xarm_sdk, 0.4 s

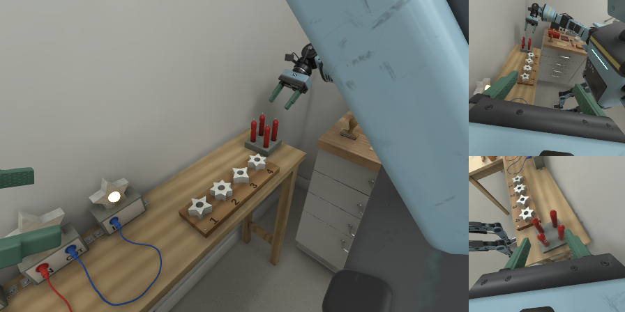R 565 -501 169, 20 73 -65, 96 -27 -1, 69. L 494 250 370, -16 -90 -40, -99 17 1, 110. Base. Camera 218 255 566, 47 -63 -62, -81 -59 -1
right.set_servo_cartesian([565.3, -501.0, 169.3, -179.0, -49.5, 73.8])
right.set_gripper_position(530)
left.set_servo_cartesian([494.0, 250.0, 370.1, 178.4, -66.4, -98.1])
left.set_gripper_position(850)
base.move(0.0, 0.0, 0.0)

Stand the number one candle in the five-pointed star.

right.set_servo_cartesian([566.9, -505.8, 161.6, -179.0, -49.1, 73.6])
left.set_servo_cartesian([493.9, 250.1, 370.1, 178.4, -66.4, -98.1])
